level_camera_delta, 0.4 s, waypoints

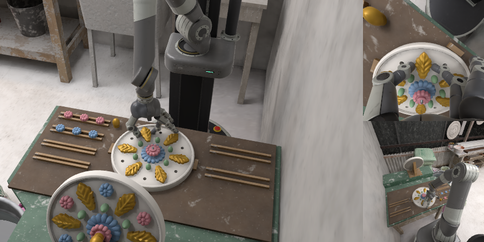R -91 1136 1076, 0 100 0, 95 0 31, 39, tips 0 -33 176, 30 113 166, 0 30 178, -30 114 166. Camera 1959, 3 70 71, 100 -4 0

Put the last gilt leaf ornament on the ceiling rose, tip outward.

R500500500500501500509t500495500i500500500m500505500r500500500
